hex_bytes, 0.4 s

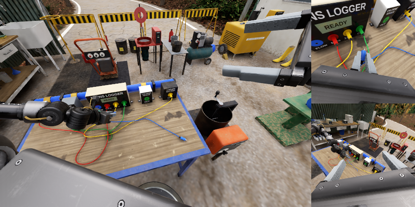R 168 89 227, -72 28 64, 52 -39 76, 110. L -254 532 396, 30 71 64, 90 0 -43, 13. Base. Head 16 48. Camera 635, 0 74 67, 100 0 0

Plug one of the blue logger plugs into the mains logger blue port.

800800800800800800000791549824AA57F955BFEF800800800800800
